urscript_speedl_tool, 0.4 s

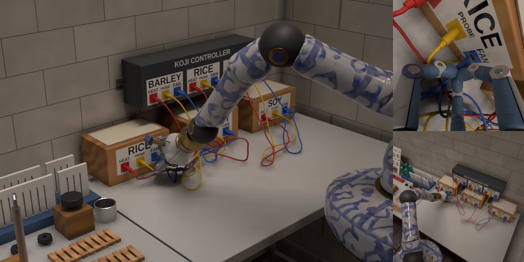R -107 704 1475, -46 64 61, 50 -38 78, 0, tips 0 -10 133, 3 3 130, -10 3 133. Base. Camera 1548, -1 38 92, 100 1 0

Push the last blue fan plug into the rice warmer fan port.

speedl(in_tool([0.001, 0.007, 0.003, 0.00, 0.00, 0.00]), a=5)
rq_move(255)
set_thumb([0.000, -0.003, 0.003])
set_index([0.005, 0.003, 0.005])
set_middle([-0.005, 0.003, 0.005])
set_base([0.000, 0.000, 0.000])
